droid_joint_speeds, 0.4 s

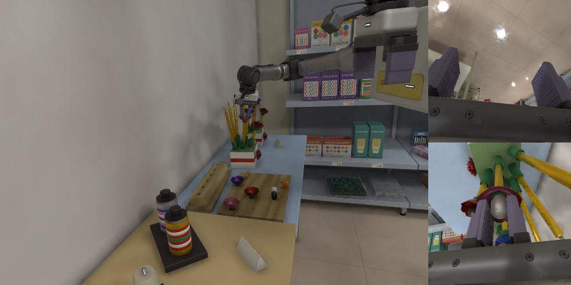R joints 73 58 -75 107 67 -100 -32, 516 -364 272, 11 -25 -96, 97 -20 16, 20. L joints 112 73 -83 130 113 -106 61, 342 327 466, 0 0 -100, 0 -100 0, 94. Torso joints 405. Base. Camera 644 832 525, 2 -95 -30, -100 1 -9

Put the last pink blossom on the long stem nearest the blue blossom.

[0.00, 0.00, 0.00, 0.00, 0.00, 0.00, 0.00, 0.66, 0.00, 0.00, 0.00, 0.00, 0.00, 0.00, 0.00, 0.00, 0.000, 0.000, 0.000, 0.000]
